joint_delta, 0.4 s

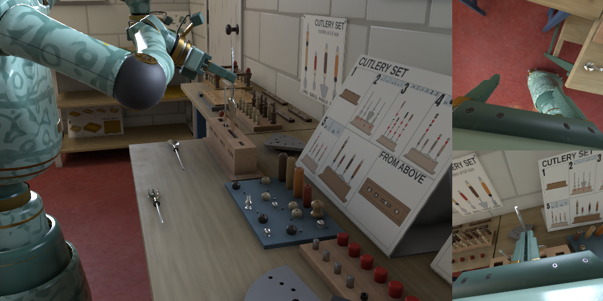R joints 73 30 -76 121 46 -113 -65, 562 -91 214, 88 0 -47, 0 -100 0, 3. L joints 134 69 -127 127 -111 96 -156, 387 317 190, 0 0 -100, 0 -100 0, 110. Torso joints 303. Base. Camera 295 -1134 402, 22 92 -33, 97 -24 -1

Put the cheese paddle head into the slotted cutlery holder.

R493500492495484510501497 B500500500
